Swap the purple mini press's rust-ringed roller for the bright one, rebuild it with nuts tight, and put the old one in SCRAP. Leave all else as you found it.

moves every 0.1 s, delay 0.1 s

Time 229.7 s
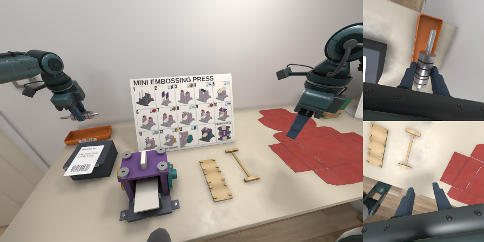C535 R580561323500600501569500572039e629526270 L397580363494597522475478594031e392523276 E492535

L494516502
L500505500
hold
hold
hold
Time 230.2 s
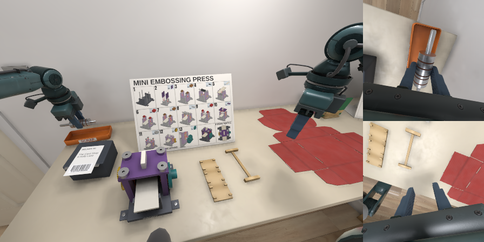C535 R580561323500600501569500572039e629526270 L394586364493597523475476594031e391525276 E492535

hold
hold
L501497500
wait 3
L504508501500499500500
L507518503500498500500
L507523505500498500500
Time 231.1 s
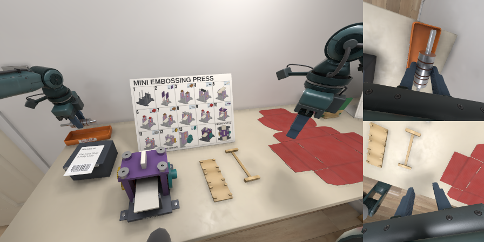C535 R580561323500600501569500572039e629526270 L395587364493597523475476594031e391526277 E492535

L505523505501498500500
L503521504
L500518504
L499515504
L499513504
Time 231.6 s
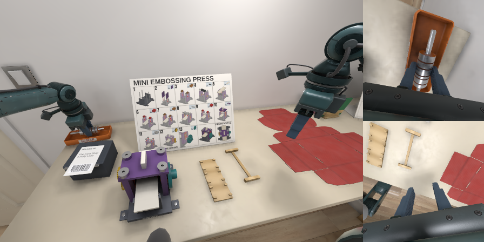C535 R580561323500600501569500572039e629526270 L397600367493597523472476593031e393532280 E492535

L499507502
hold
hold
hold
hold
L500499500500500500510
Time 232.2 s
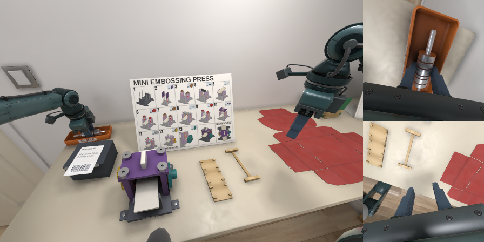C535 R580561323500600501569500572039e629526270 L396604368493597523472475593031e394534282 E492535

L500499500500500500505
hold
hold
L500496498e501493501
L501485496e498489497
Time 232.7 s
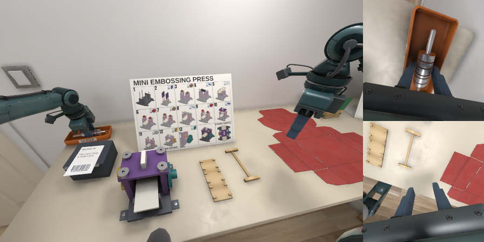C535 R580561323500600501569500572039e629526270 L396604368493597524472475593036e394534282 E492535

L503473493e495484493
L503466489e493480490
L505462484e490479484
L507460478
L509459473
